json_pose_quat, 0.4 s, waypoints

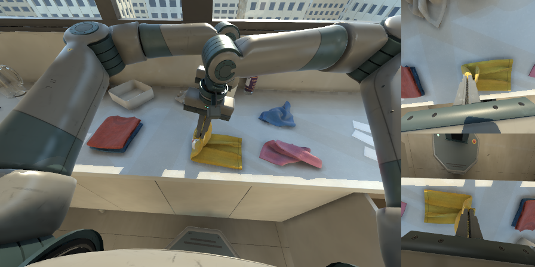R 453 42 164, 10 17 -98, 7 98 17, 4. L 583 32 163, -8 17 -98, -8 -98 -17, 3. Base. Head 6 47. Camera 135 11 518, 67 7 -74, 10 -99 0
{"right": {"position": [0.453, 0.042, 0.164], "rotation": [0.047, 0.042, 0.994, 0.085], "gripper": 0.004}, "left": {"position": [0.583, 0.032, 0.163], "rotation": [0.085, -0.995, 0.036, 0.042], "gripper": 0.003}, "base": [0.000, 0.000, 0.000], "head": [0.102, 0.829]}

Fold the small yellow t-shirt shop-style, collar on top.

{"right": {"position": [0.448, -0.012, 0.123], "rotation": [0.048, 0.043, 0.990, 0.128], "gripper": 0.002}, "left": {"position": [0.579, -0.022, 0.122], "rotation": [0.134, -0.990, 0.033, 0.041], "gripper": 0.001}}
